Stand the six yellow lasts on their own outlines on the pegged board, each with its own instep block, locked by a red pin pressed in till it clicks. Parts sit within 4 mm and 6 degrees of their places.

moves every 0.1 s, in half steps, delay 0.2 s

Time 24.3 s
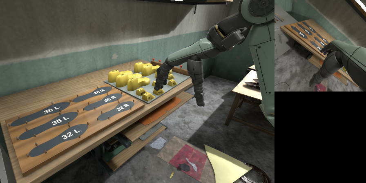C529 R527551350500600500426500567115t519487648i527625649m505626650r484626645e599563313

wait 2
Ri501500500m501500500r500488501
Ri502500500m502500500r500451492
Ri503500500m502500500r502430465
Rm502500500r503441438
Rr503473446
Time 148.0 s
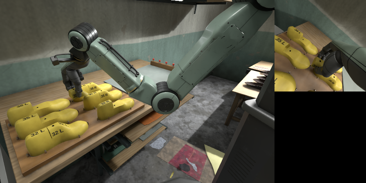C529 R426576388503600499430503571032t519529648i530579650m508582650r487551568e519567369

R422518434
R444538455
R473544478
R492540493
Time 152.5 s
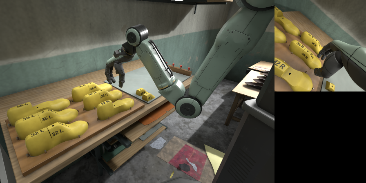C529 R476578424501600498427502569046t520524648i531589650m509589650r487548579e553581380

R583512564
R581520561
R571534551500500497500
R556544542
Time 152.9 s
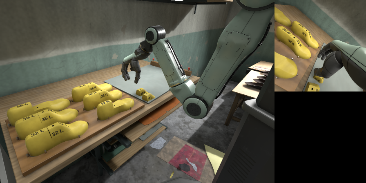C529 R495580438501600498427502568046t520524648i531589650m509589650r487548579e563583381

R533544525
R514536512
R505522503
R500512500
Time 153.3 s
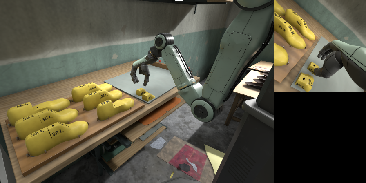C529 R503589444502600498426503568046t520524648i531589650m509589650r487548579e570584377

hold
hold
hold
hold
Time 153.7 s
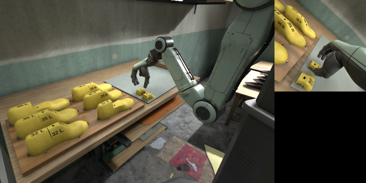C529 R503591444502600498427503568046t520524648i531589650m509589650r487548579e570584376

hold
R500514500
R500532500
R500542500
R498542501
R500534500
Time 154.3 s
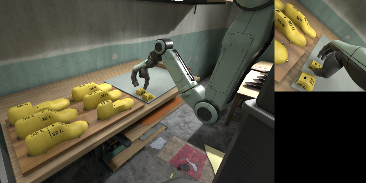C529 R503595444503600498427503568046t520524648i531589650m509589650r487548579e573585373

R500524500
R500512500
hold
hold
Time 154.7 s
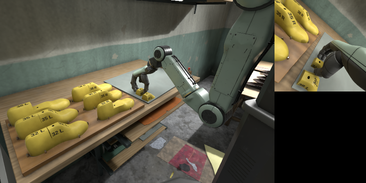C529 R503602445503600498427503568046t520524648i531589650m509589650r487548579e575585370

hold
Rt500503500i500497500m500497500
Rt500504500i500495500m500495500
Ri500495500
Rt500504500i500495500m500495500
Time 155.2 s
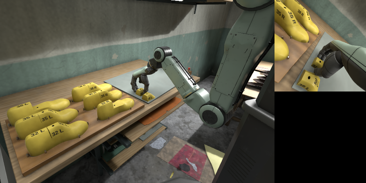C529 R503602445502600498427503568041t520526648i531586650m509586650r487548579e575585370

Ri500495500m500495500
Rt500503500i500495500m500495500
Rt500499500i500495500m499500500
Rt500505499i500498499m499498499
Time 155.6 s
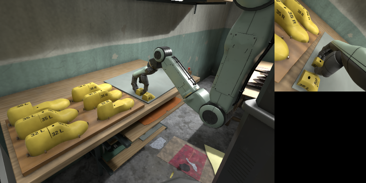C529 R503602445502600498427503568033t520528649i531580650m509581650r487548579e575585370

Rt501515497i499495498m499494498r500501497
Rt502525494i499491497m500489496r500500496
R500490500t502525493i499489497m500488496
R500472500t502525493i499488497m500487496r500500497
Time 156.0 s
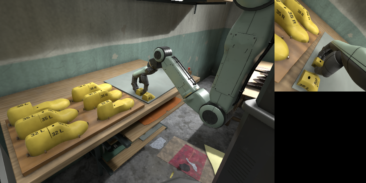C529 R503602445502600498427503568031t520530648i531579650m508581650r487549577e575585370

R500448500i498487497r500500497
R499424498r500500497
R491412489m499487495r500501497
R481412472498502501500r500501497
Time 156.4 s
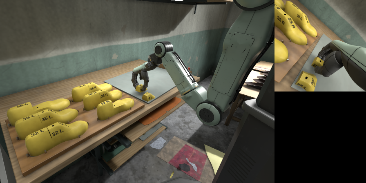C529 R503591444502600499427503568030t520531648i531579650m509580650r487549573e571585375

R469428451
R456456431r500501497
R447480417499502498500
R446492412
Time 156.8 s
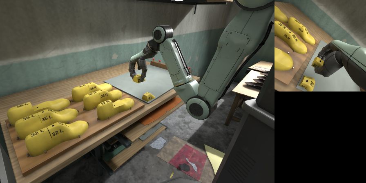C529 R496576434501600498427502569030t520531648i530578650m508580650r487550570e563583380

R446498412r500501499
R445500414498502501500
R445502414
R445504414498502501500
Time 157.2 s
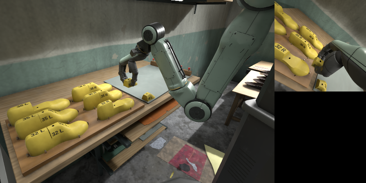C529 R484576415502600499429502570030t520531648i530578650m508580650r487551568e559583376

R455518426
R468536446
R482544471
R494540489
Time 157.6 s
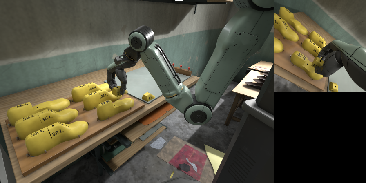C529 R474580399502600499430502571030t520531648i530579650m508580650r487551568e557583371

R499530498
R500516500
R501508502
hold
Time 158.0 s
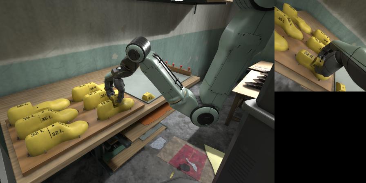C529 R473586397502600498429503571030t520531648i530578650m508580650r487551568e562584370

hold
hold
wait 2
R494504499500502497500
R492510499500504497500
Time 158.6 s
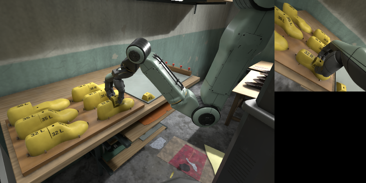C529 R473587398501600498429502571030t520531648i530578650m508580650r487551568e562584370

R493514498
R498516497500502500500
R499510498
hold
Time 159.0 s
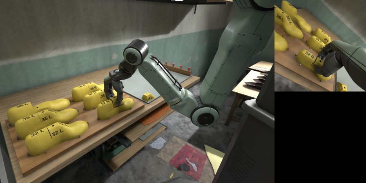C529 R472589397503600498431503572030t520531648i530579650m508580650r487551568e562584370

hold
Rt501513497i499494498m500494498
R500500500t500501500i500500501m500499500
Rt500499500i500501500m500501500
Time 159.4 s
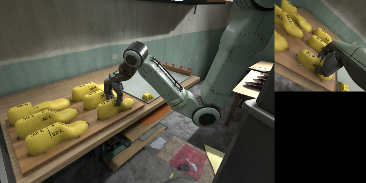C529 R472590397502600498431503573030t520530648i530578650m508580650r487551568e562584370

hold
Rt500500499i500501500m500501500
R500496500t500499500i500501500m500501500
R500480500t500496500i500505500m500505500r500500501
R502460503t500492500i500510499m500509499r500498506
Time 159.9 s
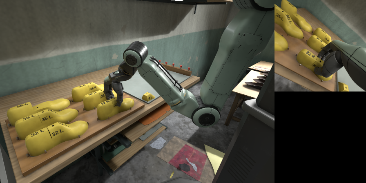C529 R472590397503600498431503573035t520528648i530581651m508582650r487551568e562584370

R514448527500498500500t500490500i500512500m500510500r500499506
R528446555i500509500m500508500r500499507
R545464577499496498500t500497500i500505500r500499506
R555486586499494498500r500499505
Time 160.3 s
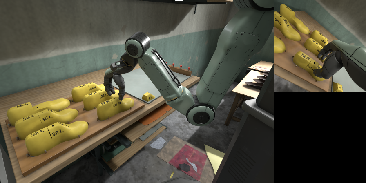C529 R475579403502600498430503572055t519518648i531593650m508593650r487550574e557583373

R567498582502494499500r500499503
R575502573503494500500
R583508560502494499500
R588514548500494500500
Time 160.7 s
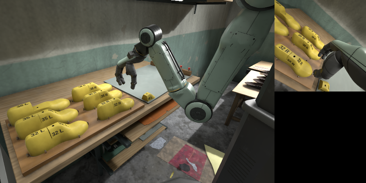C529 R489578421502600498427503568058t519518648i531595650m508595650r487548579e563584376

R585526537
R581542528502496499500
R560546519
R532540508
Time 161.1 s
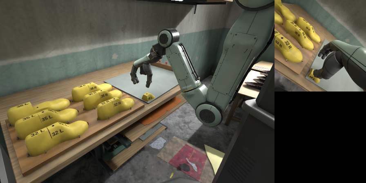C529 R508584430502600498424503565058t519518648i531595650m508595650r487548579e575585370

R510530503
R503518500
R500508500
R500502500
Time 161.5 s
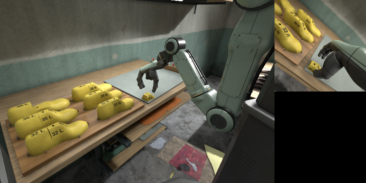C529 R512590431503600498424503565058t519518648i531595650m508595650r487548579e580585364

hold
hold
hold
R500514500
R502532499
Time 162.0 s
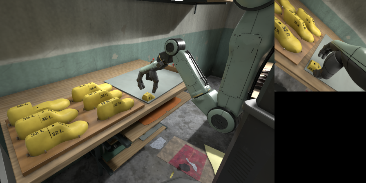C529 R512590431503600498424503565058t519518648i531595650m508595650r487548579e580585364

R503542498
R502542499501498502500
R500534500
R500524500
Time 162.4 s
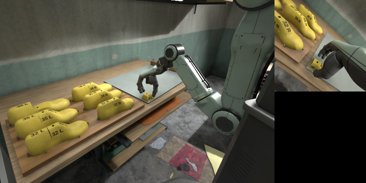C529 R513599431503600498424503564058t519518648i531595650m508595650r487548579e584584359

R500514500
hold
hold
hold
